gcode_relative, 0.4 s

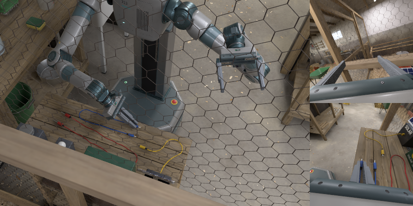R 554 216 17, -7 69 -72, 100 10 0, 11. L 488 622 465, 90 43 -7, 42 -90 -16, 128. Base. Camera 1310 636 1388, -54 -23 -81, -43 90 4

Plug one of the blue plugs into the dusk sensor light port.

T1 G91 G1 X2.9 Y-3.1 Z10.9 A0.6 B0.4 C-2.0 S0.0
